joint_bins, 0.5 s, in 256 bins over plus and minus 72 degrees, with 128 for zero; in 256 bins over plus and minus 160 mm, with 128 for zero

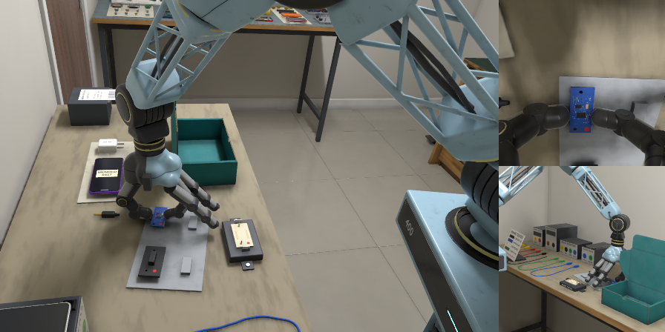R joints -13 48 -41 107 41 45 129, 656 -184 14, -7 0 -100, -100 -3 7, 24, tips 0 -26 157, 30 119 162, 0 21 158, -30 121 160. Torso joints 495. Base. Camera 503 498 624, -4 -83 -55, -100 -1 9

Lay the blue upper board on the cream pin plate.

128 128 128 128 128 128 128 36 128 130 129 128 130 127 128 128 129 128 130 126 128 128 128 128
